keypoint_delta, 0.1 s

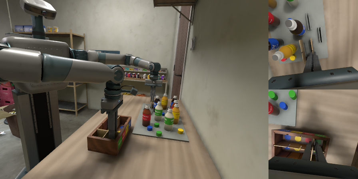R -80 325 506, 0 100 0, -21 0 -98, 17. L 156 324 989, 0 100 0, -98 0 18, 3. Base. Camera 1180, 1 24 97, 100 -4 0

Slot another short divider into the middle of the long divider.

R500476501 L499478498504499499495500501 B500500500
